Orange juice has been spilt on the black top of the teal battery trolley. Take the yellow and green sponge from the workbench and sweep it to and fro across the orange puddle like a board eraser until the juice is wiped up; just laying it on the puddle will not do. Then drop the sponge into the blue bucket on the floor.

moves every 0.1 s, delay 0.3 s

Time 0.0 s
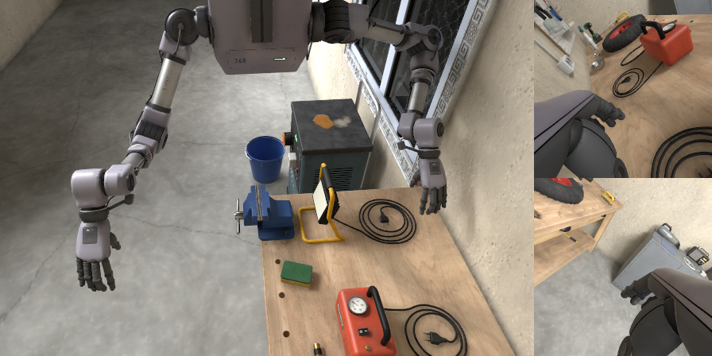C545 R398701376500600500506500400096t515488623i526605624m505606625r484606622l460602603e407676476 L622718444500600500494500600096t515512623i526395624m505394625r484394622l460398603e631631540

hold
B500499502
B498496508
B497492516
B496488524
B494485532
B493481540
B492478546
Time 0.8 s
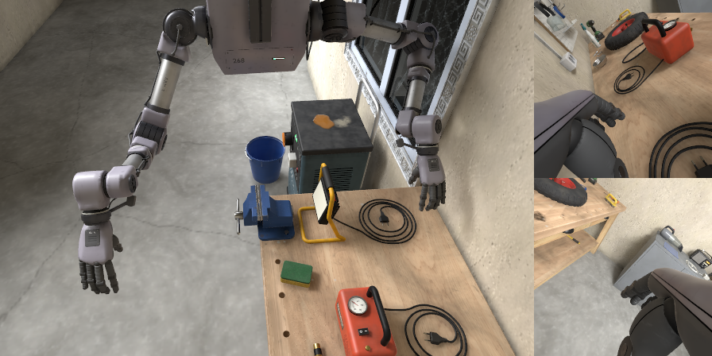C545 R401701372500600500510500401096t515488623i526605624m505606625r484606622l460602603e406676473 L623718451500600500490500599096t515512623i526395624m505394625r484394622l460398603e628631547

B491474553
B490471560
B490469564
B489466569
B488464573
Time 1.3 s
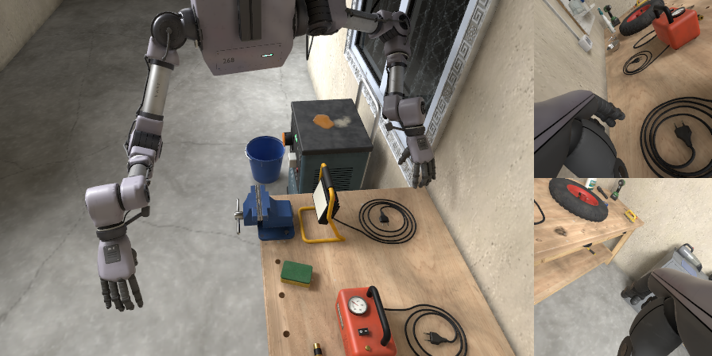C545 R419701361500600500529500404096t515488623i526605624m505606625r484606622l460602603e405676461 L622718479500600500471500596096t515512623i526395624m505394625r484394622l460398603e609631575

B488463577
B488461580
B488461580
B487460583
B487460582
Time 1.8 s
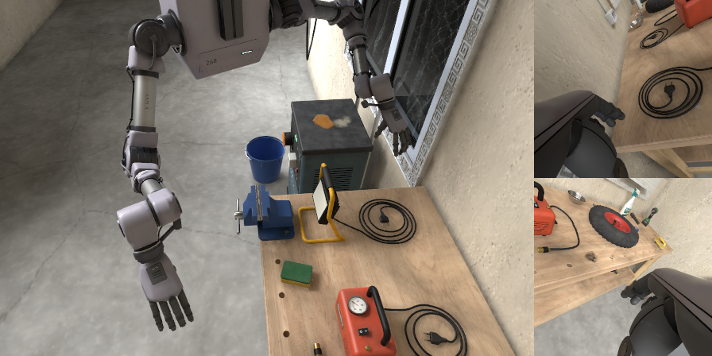C545 R449701350500600500554500416096t515488623i526605624m505606625r484606622l460602603e407676442 L610718521500600500446500584096t515512623i526395624m505394625r484394622l460398603e571631609

B487460581
B488462579
B488463578
B488464574
B489465571
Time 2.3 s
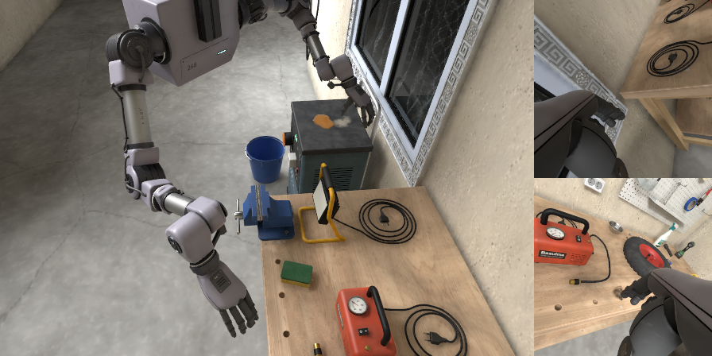C545 R484701349500600500578500437096t515488623i526605624m505606625r484606622l460602603e416676423 L585718561500600500422500563096t515512623i526395624m505394625r484394622l460398603e520631633

B489467566
B490470561
B491473556
B492477549
B493481541
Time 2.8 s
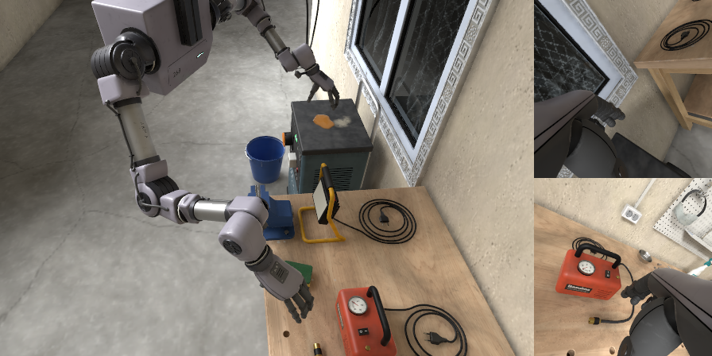C545 R510701355500600500591500458096t515488623i526605624m505606625r484606622l460602603e425676412 L557718585500600500409500542096t515512623i526395624m505394625r484394622l460398603e481631639

B494484535
B495487527
B496490520
B498495511
hold
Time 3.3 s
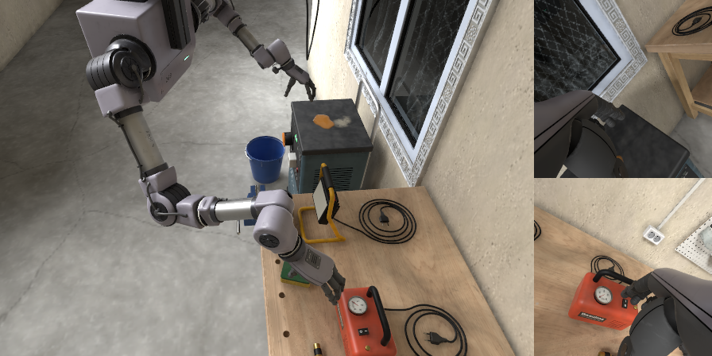C545 R528701364500600500597500474096t515488623i526605624m505606625r484606622l460602603e436676404 L534718598500600500403500526096t515512623i526395624m505394625r484394622l460398603e446631638

hold
hold
hold
hold
R499502503500496502500t500501500i500499500m500499500r500499500
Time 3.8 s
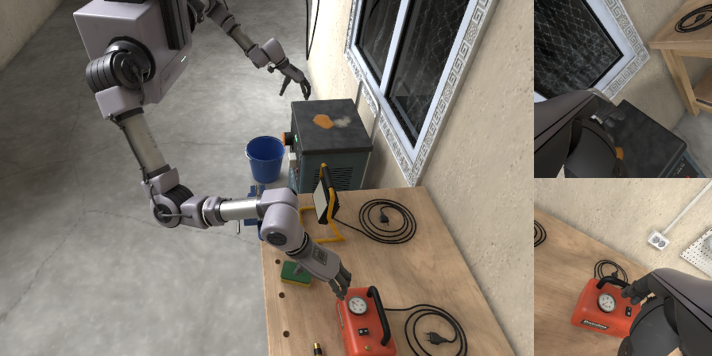C545 R530701365500600500597500476096t515488623i526605624m505606625r484606622l460602603e437676404 L531718600500600500403500524096t515512623i526395624m505394625r484394622l460398603e442631637

R499505506499492504500t500504501i500496501m500496500r500496500l501497501
R499508509499488505500t500509502i500495501m500497500
R498509512499485506500t500502501i500498501m500497500
R497509512499484506500
R497509512500483506500
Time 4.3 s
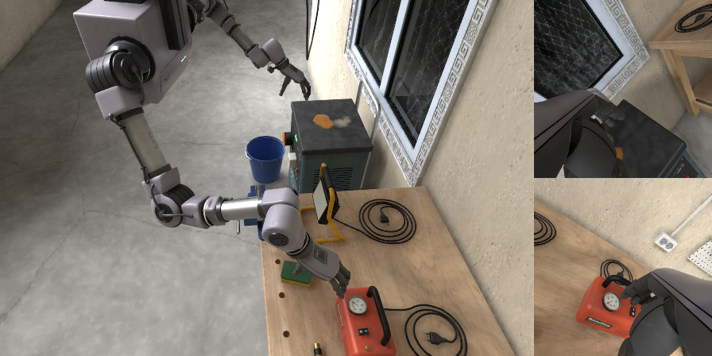C545 R529703367495600499599505487096t515492624i526602625m505603625r484603622l461599604e438675404 L531718600500600500403500524096t515512623i526395624m505394625r484394622l460398603e442631637

R497510511500483505500
R497510512500483505500
R497510513500483504500
R498510512501483503500
R497511512501483503500
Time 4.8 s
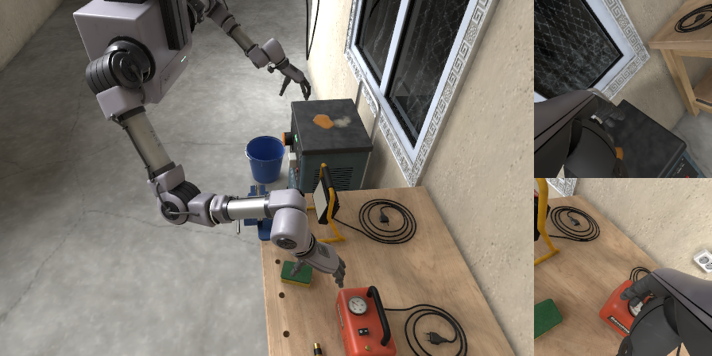C545 R527708373486599495598514516095t515491624i526602626m505602625r484602622l461599604e441675406 L531718600500600500403500524096t515512623i526395624m505394625r484394622l460398603e442631637

R496511512501483502500
R497511513501483501500
R497511513502483501500
R497512513502483501500
R496512513502483500500
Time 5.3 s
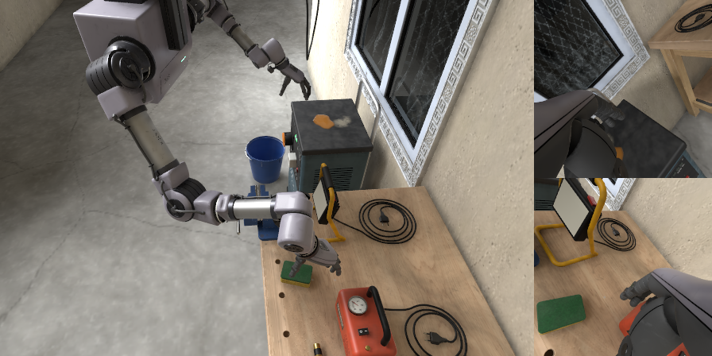C545 R526714380484598491585519549095t515491624i526602626m505602625r484602622l461599604e445674408 L531718600500600500403500524096t515512623i526395624m505394625r484394622l460398603e442631637

R496513514503483500500
R496513515504483499500
R496513515503483498500
R495514514503484498500
R495514515504484498500
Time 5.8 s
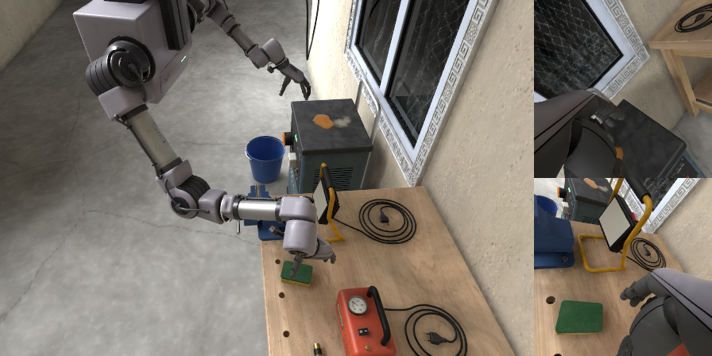C545 R524721388487599491564515575095t515491624i526602626m505602625r484602622l461599604e447674411 L531718600500600500403500524096t515512623i526395624m505394625r484394622l460398603e442631637

R495514515505484497500
R495515516505484496500
R495515516505485496500
R496513515504487496500
R497509511503490497500
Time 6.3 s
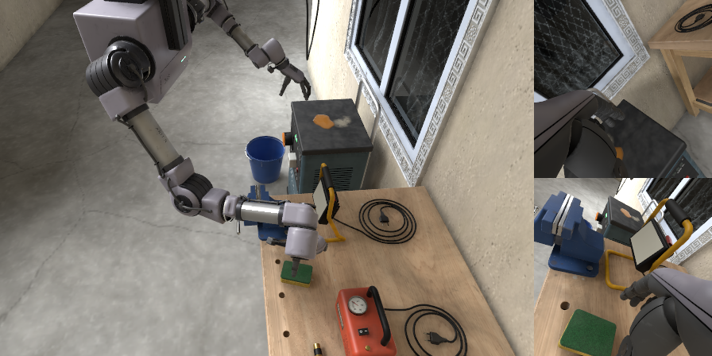C545 R522729397495600495538506592095t515491624i526602626m505602625r484602622l461599604e448675413 L531718600500600500403500524096t515512623i526395624m505394625r484394622l460398603e442631637

R498505506502495499500
hold
R500500500500500500500
hold
R500501499t500502500m500498500r500499500l501493504
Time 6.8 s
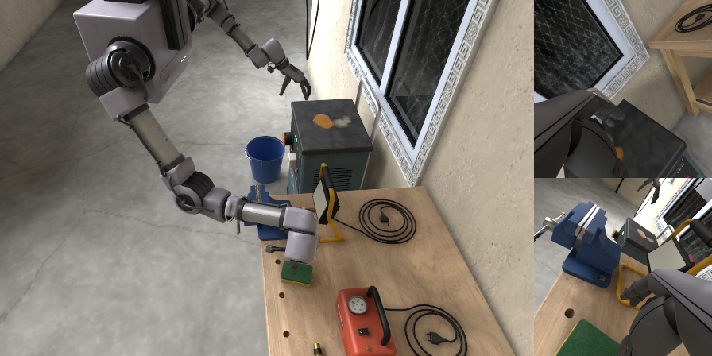C545 R521733402500600500524500597095t515491624i526602626m505602625r484602622l461599604e449676415 L531718600500600500403500524096t515512623i526395624m505394625r484394622l460398603e442631637

R500509497t500505500i500497500m500495500r500495500
R500517494500501500500t500505500i499494500m500495500
R500524494t500505500i499492499m500495500r500495500l500499500
R500528494500501500500t500505500i500497499m500495500r500495500l500499500
R501530497i500497500
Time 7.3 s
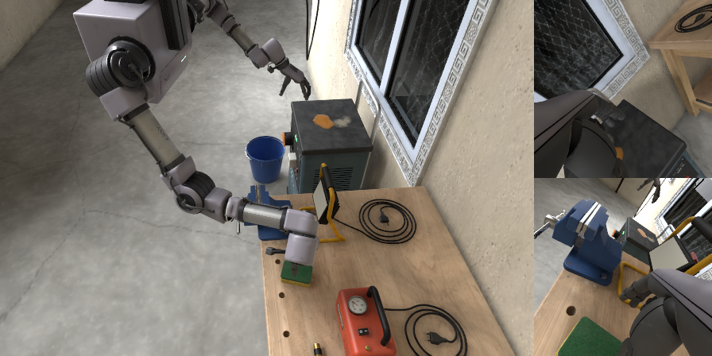C545 R520737401500600500525500597087t515496624i525598626m505598625r485598622l462593608e450675415 L531718600500600500403500524096t515512623i526395624m505394625r484394622l460398603e442631637

R501529498t500508501i500497501m500497500
R501522499t500501500i500499500r500499500
R500516499
R500508500
hold
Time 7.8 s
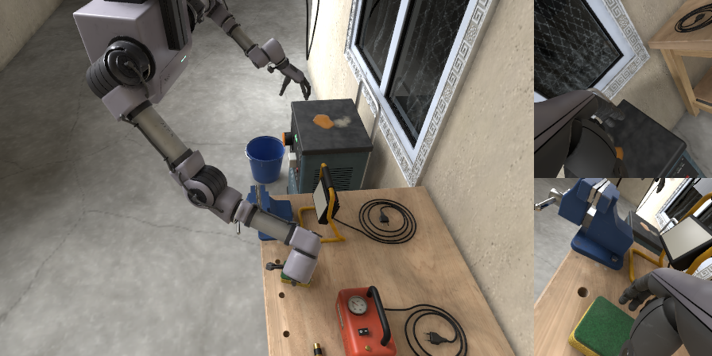C545 R521752399500600500525500597074t515503625i525592626m505593625r485594622l463588609e460668414 L531718600500600500403500524096t515512623i526395624m505394625r484394622l460398603e442631637

hold
R500500500500501500500t500502500i500498500m500498500r500498500l500499500
Rt500505500i499494500m500495500r500495500l501496500
Rt500508500i499491500m500492500r501492500l501493500
Rt500510500i499489500m500490500r501490500l501493499
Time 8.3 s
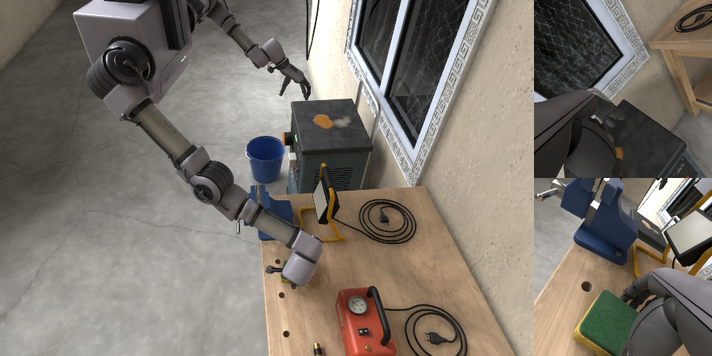C545 R521754399500600500526500597077t515501624i525593625m505593625r485593622l463588609e462666414 L531718600500600500403500524096t515512623i526395624m505394625r484394622l460398603e442631637

Rt500511500i499489500m500489500r501489500
Rt500501500i500499500m500497500r501494500l500500499
Rt501517498i499492499m500496499r500495500l500500499
Rt502533493i499484497m500493498r500496500l500499500
R500499500t503545487i498477495m500488497
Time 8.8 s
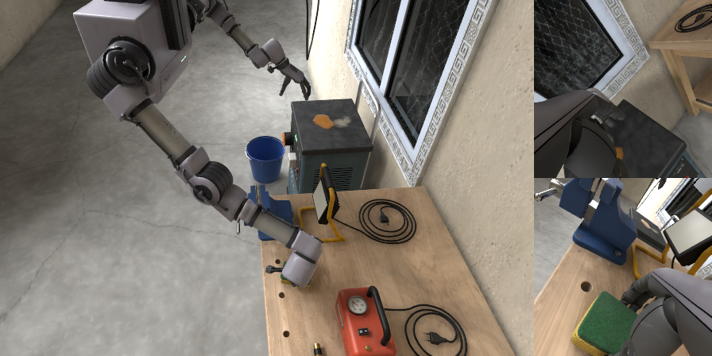C545 R521754399500600500526500597056t515510625i524581625m505581625r486581622l465578609e461666414 L531718600500600500403500524096t515512623i526395624m505394625r484394622l460398603e442631637

R504490498t503540486i498477495m500486497r501493500l501495500
R508479496501502499500t502527490i499482496m500487498r501490500l502493500
R511465494502504498500t501514496i499486498m500490499r501489500l502491500
R510456493502504499500t501505499i499491499m500493500r501490499
R509450494501504499500t500502501i499493500r501491499l501494500
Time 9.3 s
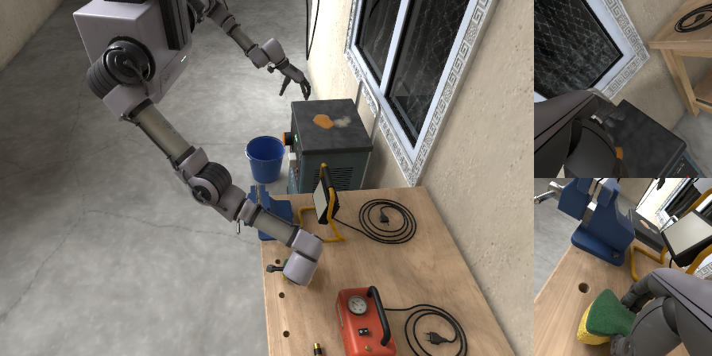C545 R522751398500600500527500596022t516535620i523570624m505574624r487577622l466575609e461667414 L531718600500600500403500524096t515512623i526395624m505394625r484394622l460398603e442631637

R506449496501505499500t500502500i500494499r501492499
R501450498501506500500t500503500i500495500m500497500l501497500
R499449499501505500500t500504499i500496499
R497450501502505500500t500505499i500497499
R495450504502506500500t500505499i500497499m500498500
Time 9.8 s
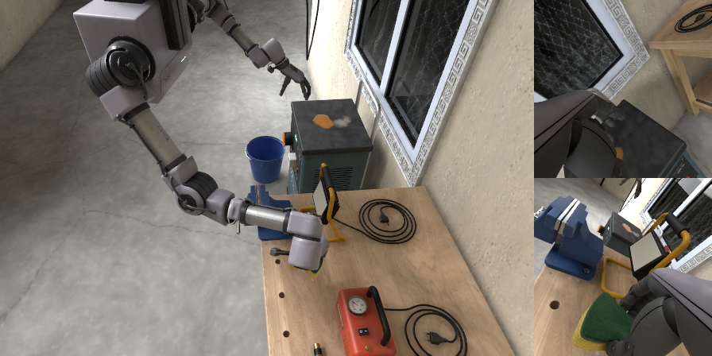C545 R526723396503600502536497593031t515523624i522569625m505570625r487568622l468565609e450672410 L531718600500600500403500524096t515512623i526395624m505394625r484394622l460398603e442631637

R492450506501506501500
R490450508501506501500t500506500i500497500
R488452510501506501500
R486454512501505501500
R486460512502505502500t500508499m500499500
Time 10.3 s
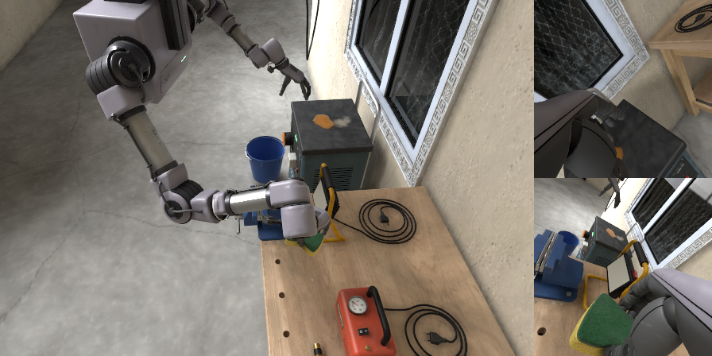C545 R523695398503600503546496589037t516518625i523570625m505570626r487567622l468564609e443672403 L531718600500600500403500524096t515512623i526395624m505394625r484394622l460398603e442631637

R488469511502504502500
R492482506501502501500
Ri500497499
R500500500
hold
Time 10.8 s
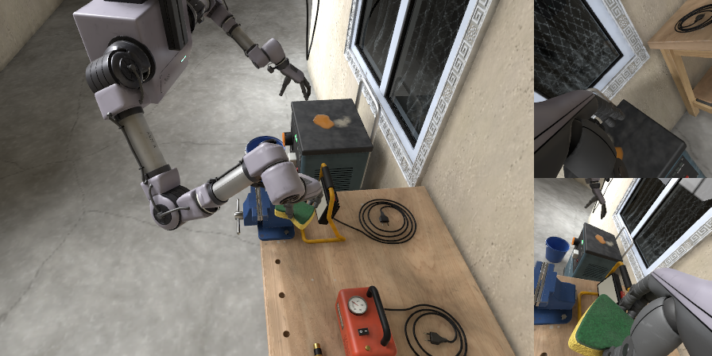C545 R516676404501600504553496585040t515516625i523571626m505571626r487567622l468564609e439670397 L531718600500600500403500524096t515512623i526395624m505394625r484394622l460398603e442631637

hold
hold
B501502501
B502507504
B504514509
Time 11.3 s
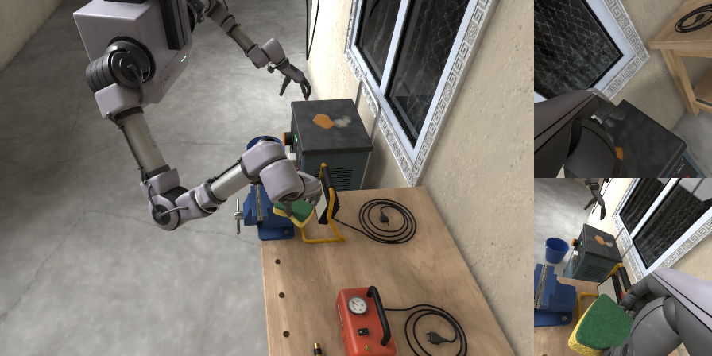C545 R516676404501600505553496585040t515516625i523571626m505571626r487567622l468564609e439670397 L531718600500600500403500524096t515512623i526395624m505394625r484394622l460398603e442631637

B507521514
B509527518
B511534522
B513541526
B514547530
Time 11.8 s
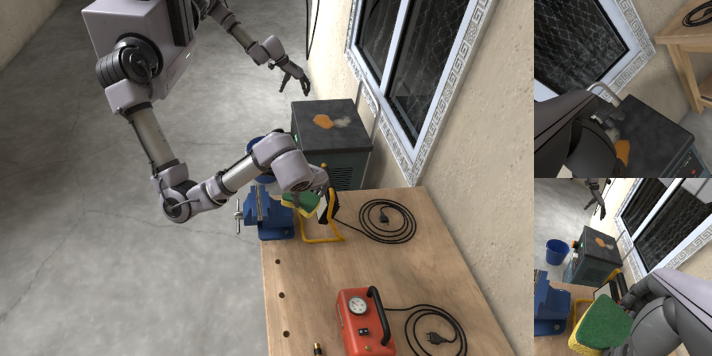C545 R525676416501600505549496587040t515516625i523571626m505571626r487567622l468564609e448670406 L532718612500600500402500520096t515512623i526395624m505394625r484394622l460398603e442632646

B516552533
B517556536
B518560539
B518562540
B519566542
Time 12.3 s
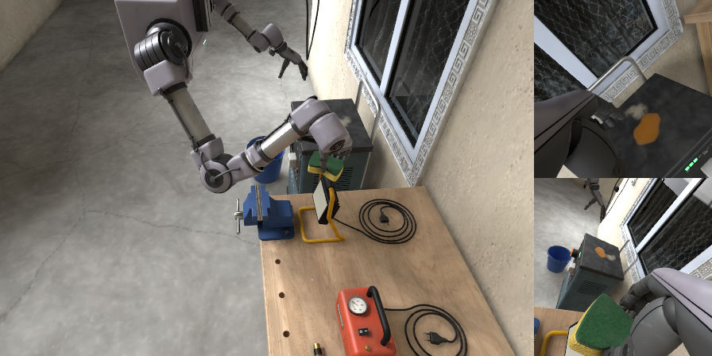C545 R548676454500600505539496592040t515516625i523571626m505571626r487567622l468564609e473670435 L532718650500600500400500508096t515512623i526395624m505394625r484394622l460398603e438632673

B520567543
B520567544
B520568544
B519568544
B519565542
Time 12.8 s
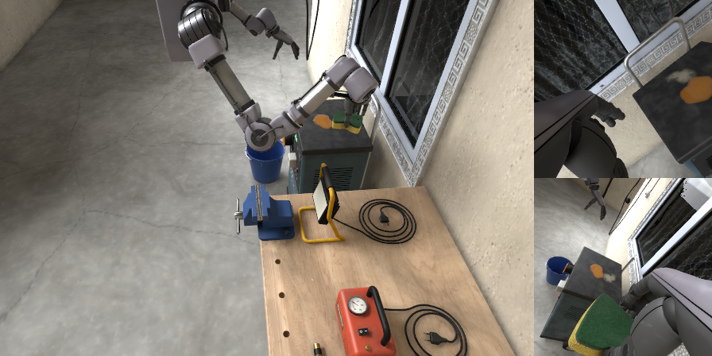C545 R569676504500600505525496597040t515516625i523571626m505571626r487567622l468564609e495670470 L526718695500600500400500494096t515512623i526395624m505394625r484394622l460398603e431631701

B518562540
B518559538
B517556536
B516552534
B514546530
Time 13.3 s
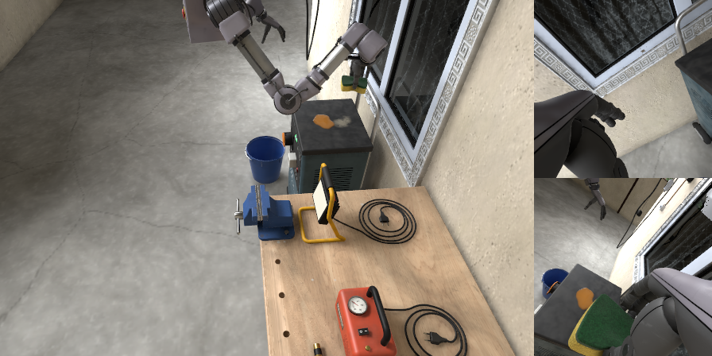C545 R586676568499600504508496600040t515516625i523571626m505571626r487567622l468564609e520670526 L509718749500600500403500477096t515512623i526395624m505394625r484394622l460398603e412631741

B512540526
B510534522
B509528518
B507521514
B505514509
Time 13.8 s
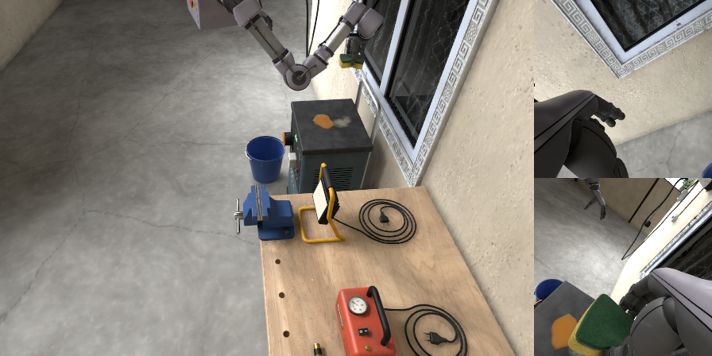C545 R590676609498600504496496600040t515516625i523571626m505571626r487567622l468564609e530670561 L493718780500600500406500466096t515512623i526395624m505394625r484394622l460398603e399631762

B503507505
hold
hold
hold
hold
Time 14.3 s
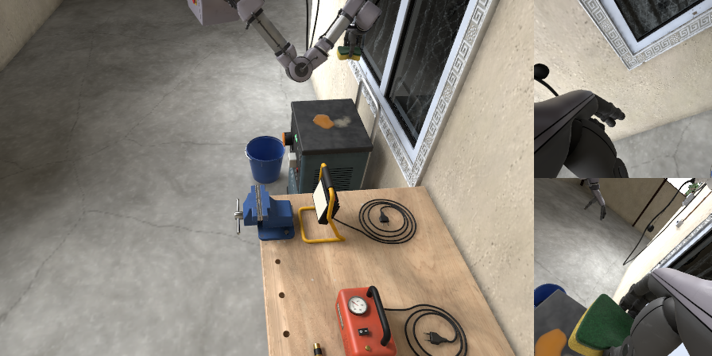C545 R591676621498600504493496600040t515516625i523571626m505571626r487567622l468564609e532670570 L489718789500600500407500463096t515512623i526395624m505394625r484394622l460398603e395631767

hold
R500502500
R499513501501501500500
R497527502502501501500
R495541503503501501500
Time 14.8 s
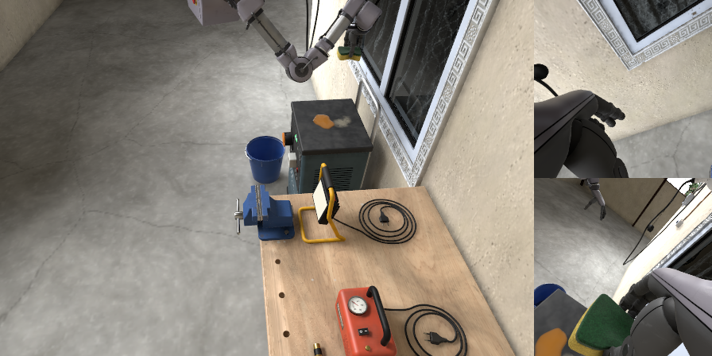C545 R591676620498600504493496600040t515516625i523571626m505571626r487567622l468564609e532670570 L489718789500600500407500463096t515512623i526395624m505394625r484394622l460398603e395631767

R495548502503502500500
R494552500502503500500
R494552499501503500500
R494553498500503499500
R493553497
